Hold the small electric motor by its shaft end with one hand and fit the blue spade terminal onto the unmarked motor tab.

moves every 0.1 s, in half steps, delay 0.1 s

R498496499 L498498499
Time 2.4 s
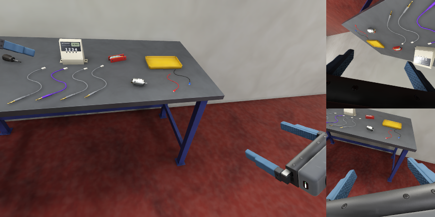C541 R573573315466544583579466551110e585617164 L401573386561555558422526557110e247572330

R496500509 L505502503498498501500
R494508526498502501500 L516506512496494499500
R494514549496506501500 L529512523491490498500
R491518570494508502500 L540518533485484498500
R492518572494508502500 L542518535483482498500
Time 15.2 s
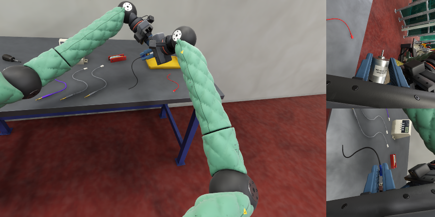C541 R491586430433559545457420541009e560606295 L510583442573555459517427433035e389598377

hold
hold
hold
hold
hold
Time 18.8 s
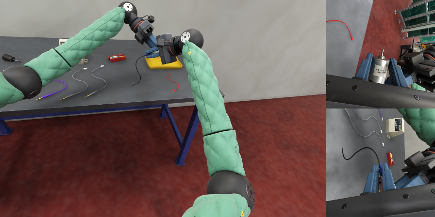C541 R497584433429555545463417542009e559606296 L511583443574554460517427433035e389598377

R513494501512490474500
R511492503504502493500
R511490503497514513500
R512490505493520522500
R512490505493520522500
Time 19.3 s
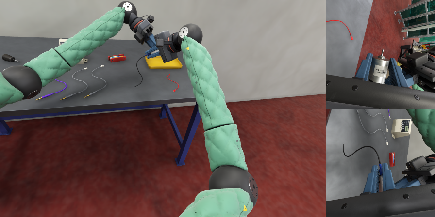C541 R497584433431557544458418540009e560606296 L511583443574554460517427433035e390598377

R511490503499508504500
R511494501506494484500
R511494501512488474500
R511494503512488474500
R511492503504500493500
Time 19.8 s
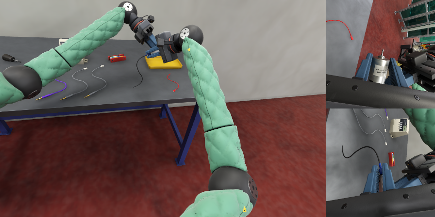C541 R497584433432560543453420537009e560603297 L510583443574554460517427433036e389598377

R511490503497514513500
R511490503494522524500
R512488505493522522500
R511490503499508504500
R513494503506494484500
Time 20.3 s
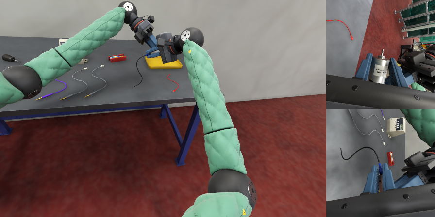C541 R497584433429554546466417544009e560607295 L511583443573555459517427434036e390598377

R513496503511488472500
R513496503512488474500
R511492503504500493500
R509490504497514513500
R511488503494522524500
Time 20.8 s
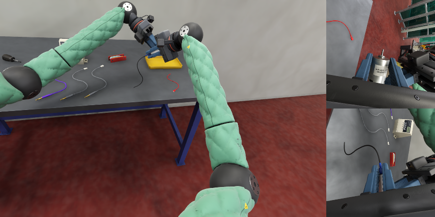C541 R497584433432560543453420537009e560604297 L510583443574554460517427433036e390598377

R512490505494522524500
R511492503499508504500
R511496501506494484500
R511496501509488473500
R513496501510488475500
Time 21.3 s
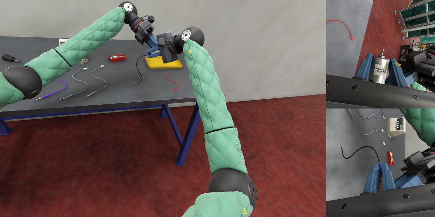C541 R498584433431557544458419540009e560604297 L511583443574554460517427434036e389598377

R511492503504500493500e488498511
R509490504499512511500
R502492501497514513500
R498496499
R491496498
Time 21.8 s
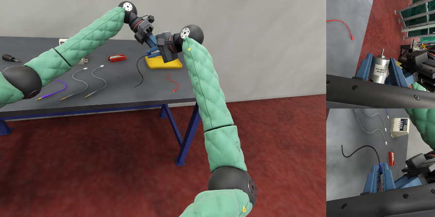C541 R497584433431557545458419540009e559605296 L510583443573555459517427433036e389597377

R487498497
R484498496
R486498495
R489498497500498500500
hold
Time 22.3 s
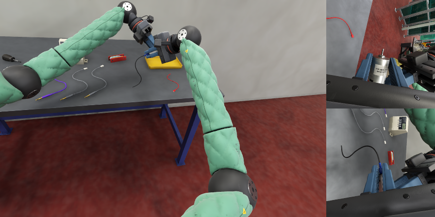C541 R496584433433557547458419540009e560606296 L509584442572555458516427433035e389597377

hold
hold
hold
hold
hold
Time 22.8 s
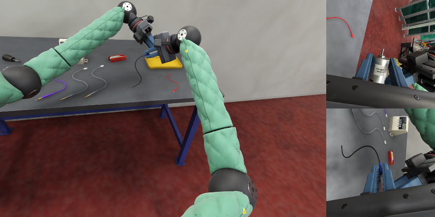C541 R496584433433558547458419540009e560606296 L509584442572555458516427433035e389597377

hold
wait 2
R495496497
R500496500500498500511
R500496500
hold
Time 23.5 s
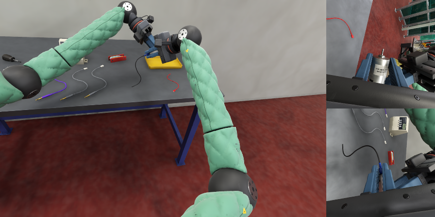C541 R496584433433558546458419540020e560606296 L509583442572555458517427433035e389597377

hold
R499494496
R511486487
R525474477
R535462460499502502500
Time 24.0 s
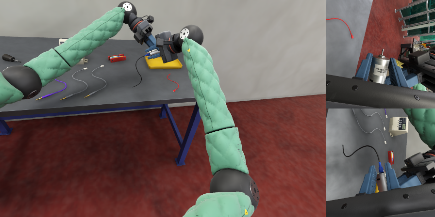C541 R499582431432557546458419540020e562605294 L510584442573555458517427433035e389598377

R539456444497504505506
R542456431492512510500 L491494496
R537458426490522517512 L484492496502502501500
R528464426487528522500 L478492493502504501500
R520470433487528522506 L473492493505504503500
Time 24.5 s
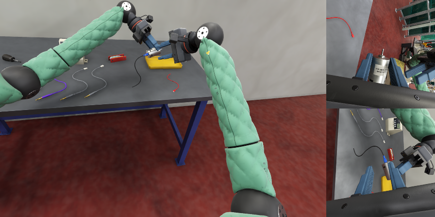C541 R509572413433553553475418551032e574606279 L507583442572556458516428432035e387598377

R517476438485528522500 L467498494505506505500
R513476441487526522506e520522451 L463498493507508504500
R514476436487526522500 L462500489510510506500
R514476434487526522506 L460504490510510508500
R517474431487528522500 L458508488513514511500
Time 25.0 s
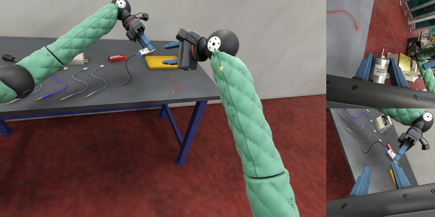C541 R514566396438546563507423563050e582609262 L498584440566563458515435425035e381599379

R519470429487526522500 L453516487518518512500
R517474440490520517500 L453524487522520513500
R513478455494512510500 L454534491523522517500
R507488478497506505500 L461542494523524519500
R502494493 L466550496525522518500
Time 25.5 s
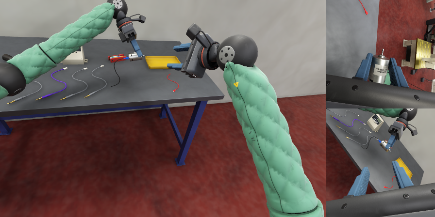C541 R519561383443543570527430566050e589608249 L487593437548579462507453412035e373598380

L477564500525522516500
L483574505525524516500e504496501
L497586511521520515500e518498499
L509590518516514512500e531504494
L520586522510508506500
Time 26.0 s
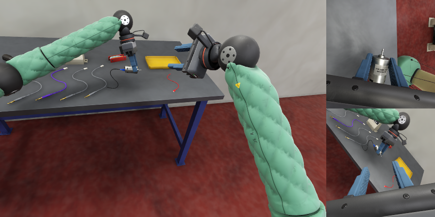C541 R519561383443543570528430566050e589608248 L485615440530591471494472404035e373599380

L524574523
R497496497 L524560521
L521542517
L516528512
R496496499 L512518507
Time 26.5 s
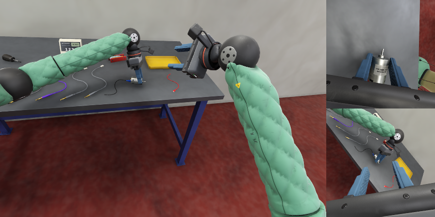C541 R519561383443543570527430566050e589608248 L492631445529592473493473404035e381602378

hold
L498500501500500500520
L498500499500500500500
hold
hold
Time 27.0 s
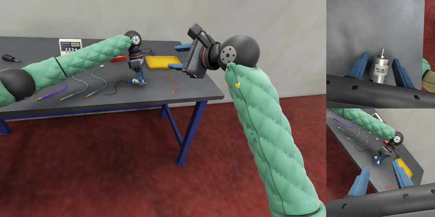C541 R519561383443543570527430566050e589608249 L493632446529592473494474404055e382601377

hold
hold
L494480502
L488460503
L477434500
L465422493502502499504
